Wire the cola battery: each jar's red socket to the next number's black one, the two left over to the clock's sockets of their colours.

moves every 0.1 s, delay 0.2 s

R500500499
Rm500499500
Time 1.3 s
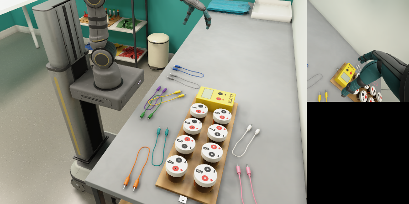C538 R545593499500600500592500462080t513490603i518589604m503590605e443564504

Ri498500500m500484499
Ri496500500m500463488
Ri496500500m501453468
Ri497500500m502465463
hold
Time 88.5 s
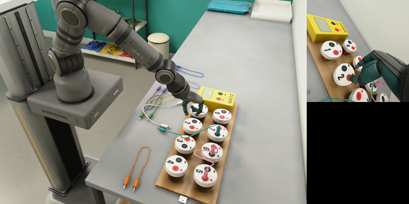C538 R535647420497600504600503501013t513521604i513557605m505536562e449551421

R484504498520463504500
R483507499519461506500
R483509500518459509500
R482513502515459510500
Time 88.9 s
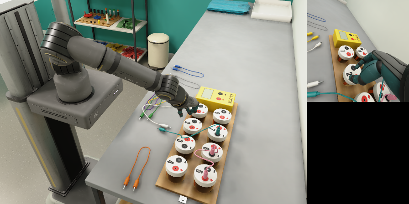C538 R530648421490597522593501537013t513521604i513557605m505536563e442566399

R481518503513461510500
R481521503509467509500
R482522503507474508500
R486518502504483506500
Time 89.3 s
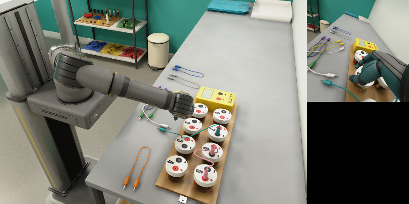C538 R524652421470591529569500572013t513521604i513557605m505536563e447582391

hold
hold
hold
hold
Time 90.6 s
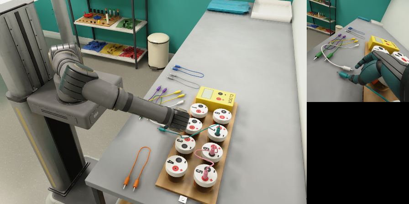C538 R514667425463589528560500580013t513521604i513557605m505536563e449591390

R493516504
R496510503
hold
R499502501
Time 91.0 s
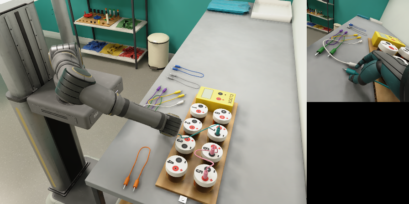C538 R511675427465589528562500579013t513521604i513557605m505536563e447593388

hold
hold
hold
hold
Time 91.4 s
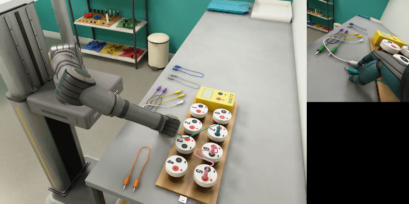C538 R510676427465589528562500579013t513521604i513557605m505536563e447594388

hold
Rt500504500i500495500
Rt499505500
Ri500494500
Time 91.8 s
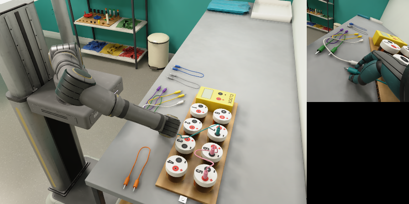C538 R510676427465589528562500579013t513521604i513557605m505536563e447594388

Rt500504500i501494500
Rt500504500i501494500
Rt500504500i501494500
Rt500502499i500496499
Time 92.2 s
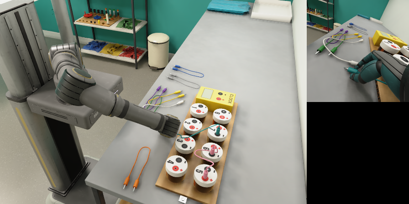C538 R510676427465589528562500579005t513526604i513551606m505536563e447594388

Rt501508497i501491496m500500498
Rt501514495i502487494m500500497
Rt502516495i503486494
Rm500500497
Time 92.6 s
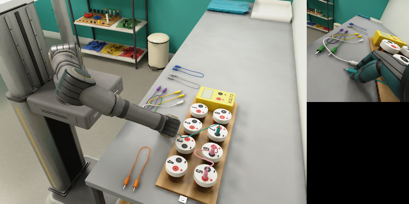C538 R510676427465589528562500579002t513527604i513548606m505536562e447594388

Rm500500497
hold
Rm500500497
R500499500
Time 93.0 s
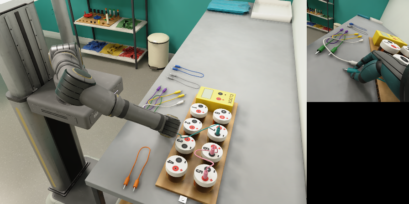C538 R510676427465589528562500579001t512528604i515548605m505536558e447594388

R500496500
R500491499499501499500t503514495m500500498
R502482498498501497500
R502479497497501496500
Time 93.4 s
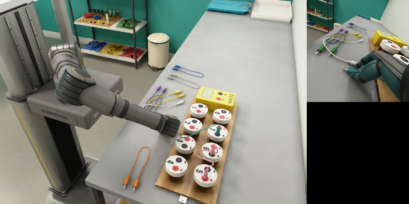C538 R510676427465589528562500579001t512528604i516548605m505536556e447593388

R502483498m500501499
R501490499
hold
Rt504514495m500501499
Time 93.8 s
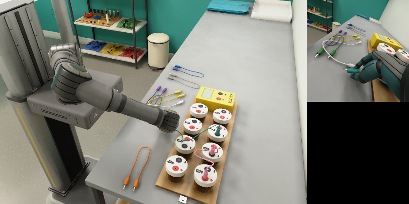C538 R511671427468591526562500578001t512528604i516548605m505537554e445589388

hold
hold
R506484495496501495500
R512469490492502489500e485476502
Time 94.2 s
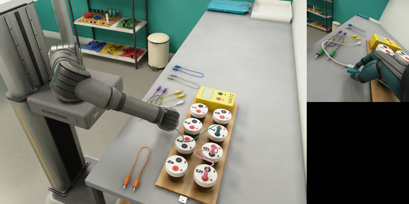C538 R511670427468591525562500578002t513528604i516548605m505538553e445588388

R520453483486504483500e479464505
R525446479483505479500
R530442476480506476500
R532442475479506475500
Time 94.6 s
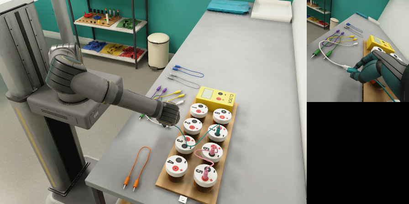C538 R514663424476595520564500577002t513528604i516548605m505538553e442583389

R534446474477506474500
R535453473476506474500t504515495
R538463471475506474500
R541473468474507474500
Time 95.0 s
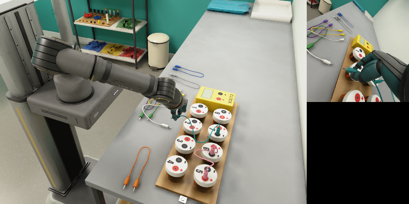C538 R524646416501600499569500573002t513528604i516548605m505538553e435570393

R544482467474507474500
R545489466473507474500
R543496468474506476500
R538502471476505478500
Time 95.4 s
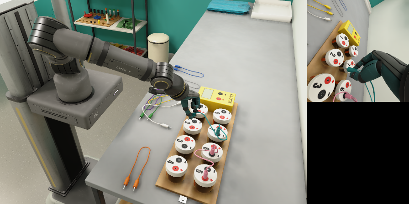C538 R536637405525592471574501568002t515528604i516548605m505538553e435561400

R530511477481504482500
R522518483485503487500
R513526489490503491500
R507532493493502495500
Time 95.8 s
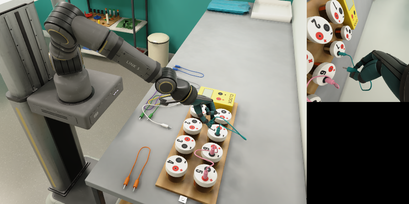C538 R549636395542574448578500563002t515528604i516548605m505538553e445557409

R503533496496501497500
R501529498
R500520499
hold
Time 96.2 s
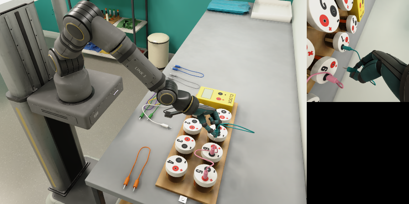C538 R553644392547565440579500561002t515528604i516548605m505538553e455559414

hold
hold
hold
hold
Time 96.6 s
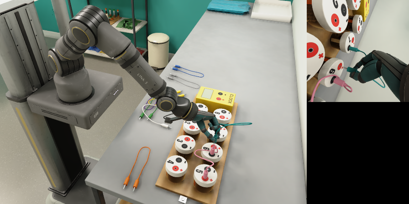C538 R553649392547565440579500561002t515528604i516548605m505538553e457561414

R501503498502500500500
R501506497503500501500
R501509497
R501509498502500501500
hold
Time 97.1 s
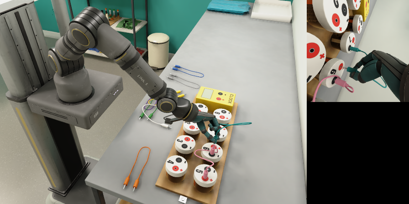C538 R553650392546566441579499561002t515528604i516548605m505538553e457562413

hold
hold
hold
hold
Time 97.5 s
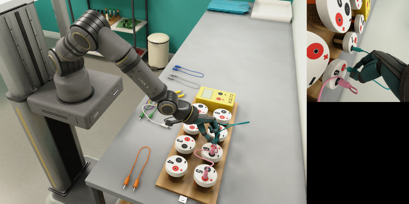C538 R553652392546567442579499561002t515528604i516548605m505538553e458563412

R500501500t503518493i501484493
R499501500t503524489i502478489
R499505499i502477488
R498508499t503524489i501476488
R499509499i504477488
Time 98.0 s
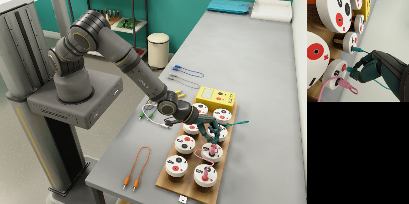C538 R553653392546567442579499561001t515529604i516548605m505538553e458563412

R500508500
hold
hold
R500503500
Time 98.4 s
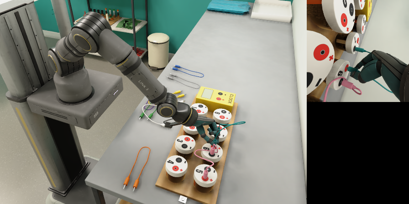C538 R553655391546567442579499561000t515530603i513548605m505538553e459564411

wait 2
Rt502512496i502487495
Rt500499500i500499500
Ri500501500
Rt501499500i500501500
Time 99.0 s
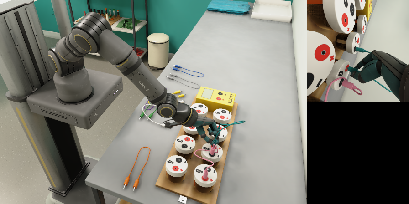C538 R553655391546567441579499561001t514530604i513548605m505538553e459565411

Rt501499500i500502500
Rt501498500
Rt500493500i500507499m500498503
Rt499493500m500499503
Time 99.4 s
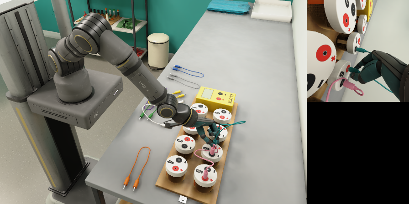C538 R553656391546567442579499561004t514528604i513551606m505538553e459565411

Rt499496501i500505500m500499506
Rm500501504
R499499501t499500500m500500503
R498497502m500500502
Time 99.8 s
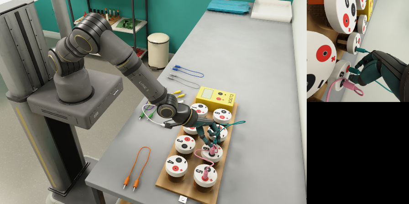C538 R553656392546567442579499561013t514521604i513557605m505537556e459565411

R495493505501500500500m500500502
R491488509501499501500m500500502
R486483513503496502500m500500502
R481480514505492504500m500500502
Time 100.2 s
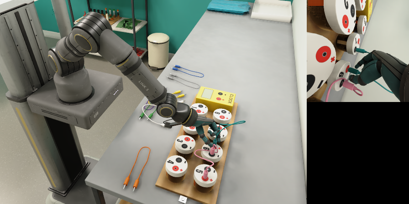C538 R552655392546567442579499561013t513521604i513558606m505537560e459564412

R477483513507487507500
R475488509509484510500
R476489501509482510500e429563419
R476485490509480511500e428591420
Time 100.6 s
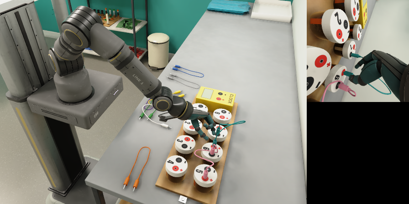C538 R548650397547571448575499566013t513521604i513558606m505537562e452560409

R475481482509477512500e440597439
R471484481511473515500e464583463
R469489483511470518500e488557483
R468494487511469520500e507535494
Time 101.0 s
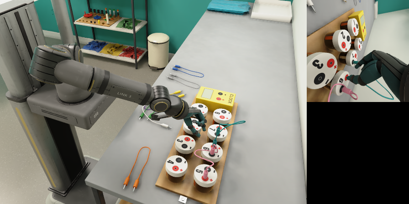C538 R540648398546581464560501580013t513521604i513558606m505537562e432581387

R469496489509469521500e520519500
R470496491507469522500e528509504
R470497491505469522500
R471497491503469523500
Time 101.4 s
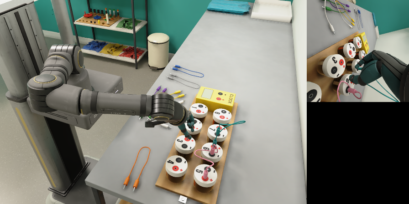C538 R530646394537592487533500594013t513521604i513558606m505537562e430595383

R471498491501469523500
R472499492499470524500
R473502493497470524500
R475505494495470523500
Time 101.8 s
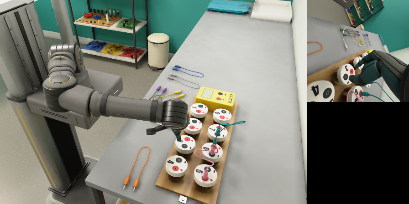C538 R520645391517598500502500600013t513521604i513558606m505537562e439596385

R476508494493470523500
R477510495491469522500e533490522
R477512495489469521500e528487521
R476512495487469520500e525482520
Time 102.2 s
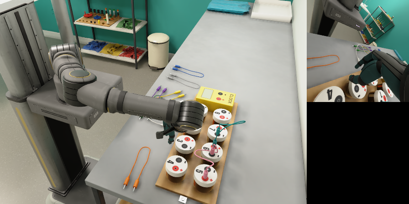C538 R511647389494600499471500596013t513521604i513558606m505537562e451595390

R476512495486470519500e519480519
R475513495485470518500e515477519
R474513495484470516500e513474519
R474514495483470515500e510474519
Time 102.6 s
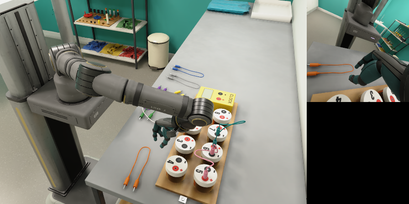C538 R504650388476595482442500581013t513521604i513558606m505537562e459591396

R473514495482471514500e507476517
R472516495482472512500
R472519495483474510500
R472524495485478507500
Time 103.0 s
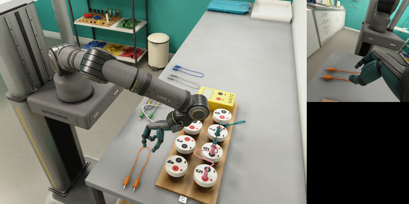C538 R496654386470585458419501559013t513521604i513558606m505537562e462583401

R473528495488482505500
R476530495491487503500
R480529496494490502500
R486522497
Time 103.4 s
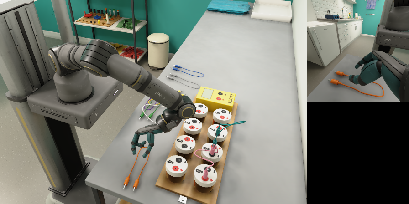C538 R487661383475574437407500537013t513521604i513558606m505537562e463580403

hold
hold
hold
hold
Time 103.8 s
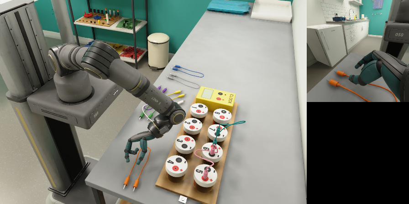C538 R482668382480570431404500529013t513521604i513558606m505537562e464582403

R498502494
R495505487
R492510477
R489514470
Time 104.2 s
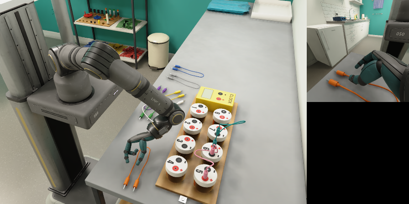C538 R482669382480570431404500528013t513521604i513558606m505537562e464582403

R490517471
R492518476e496515490
R495518484
R497517490
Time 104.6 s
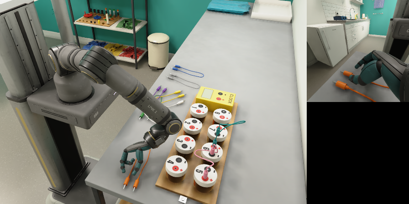C538 R479673374479570431404500529013t513521604i513558606m505537562e462584401

R498512494
hold
hold
Ri499500500
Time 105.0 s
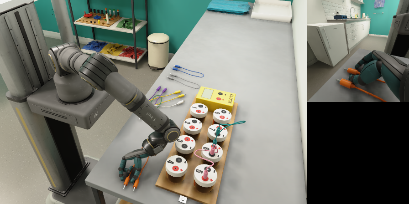C538 R478677371480570431404500529013t514521604i513557606m505537562e462588399

Rt499503500i499496499
Rt500509498i501490497m500500498
Rt500514496i501485495m500500497
Rt500513496i501487496
Rt499509498m500500497
Ri501493498
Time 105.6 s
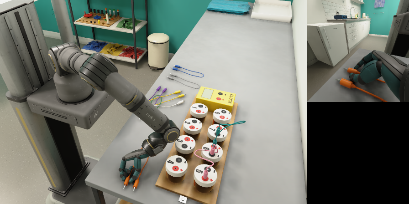C538 R478678370480570431404500528003t515527603i514549603m505537560e462588399

Rt499509497i501492498m500500497
Rt499510497
R500501500
R500499500i501491497m500500498
R501495500502501500500
R501488499505504499500
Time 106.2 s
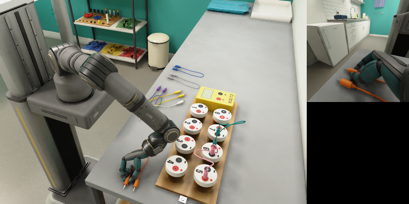C538 R478678370480569431404500528002t515528603i514548604m505537556e462588399

R503480499508507498500t500509498i502492498m500501498
R506473498512512495500t500504499i501496499
R511469498517517493500t500502499i501497499
R515469497521523490500
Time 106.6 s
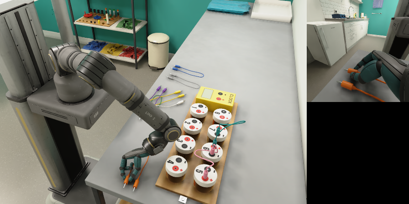C538 R478674370478573435405500532002t514529603i514549604m506537554e461587398

R518470496524527487500t500504499i500496499m500500501
R520472496525529485500
R521472496524530482500t500506499i500495499
R521473496522530481500t501507499i501493498m500500499
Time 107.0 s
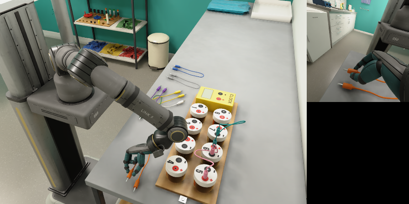C538 R482666370474587458416501554003t514528603i514549604m506538553e456583396

R521473496520531480500t501508498i501491497
R520474496518531479500t501510497i501490496
R520474497516531478500t501511496i502489496
R520474497513531478500t501512496i502489496e473501487
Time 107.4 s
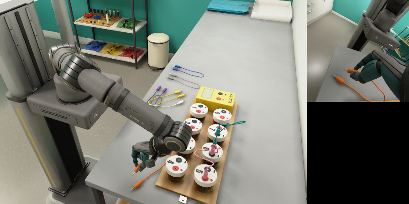C538 R489658370484598486437501578002t514528604i513549605m506538553e451585392

R520474498511531478500t501513496i502488496e469496488
R520474499509531478500
R519474499507531478500
R520474500504531479500
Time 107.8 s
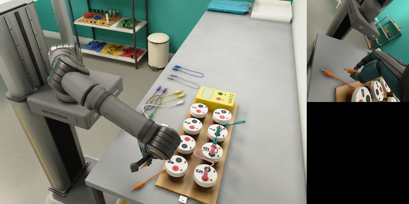C538 R496650370506600501465501594001t514529604i513549605m506538553e444586389

R519475501503531480500
R520477501501531481500
R519480502500531481500
R519484502498531482500
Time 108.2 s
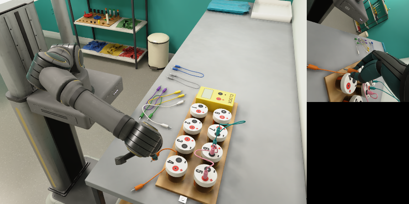C538 R503642369528596500498501600001t514529604i513549605m506538553e433581387

R519489503497531484500
R519494503496531485500
R519498503495531487500i502487495
R519500503494531488500
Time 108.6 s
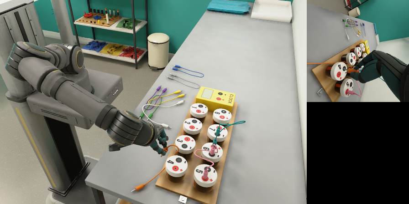C538 R509637369543589486530500595001t514529604i513549605m506538553e421574389

R519500502493531489500
R520500503493531490500
R521500502493531492500
R521501502494532493500
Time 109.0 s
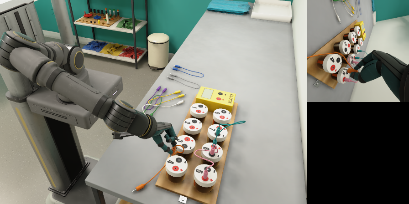C538 R515637370545582466559501581001t514529604i513549605m506538553e414569392

R522501502494532494500
R523502503494531495500
R524502502494531497500
R528505501495531498500
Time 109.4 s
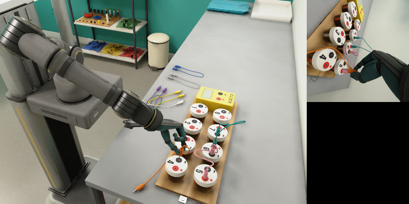C538 R521637370536577447582500557001t514529604i513549605m506538553e418562397

R532506500495531498500
R537509500496532498500e571495543
R540512499496531498500
R540516500497529499500
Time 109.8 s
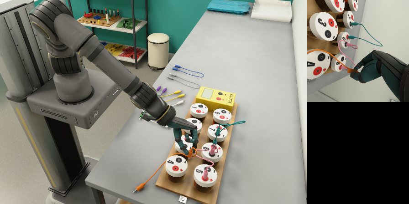C538 R529640370518574435596501528001t514529604i513549605m506538553e436554408

R536521501499526500500
R529523502500520501500
R521522502500515501500
R513516501500509501500
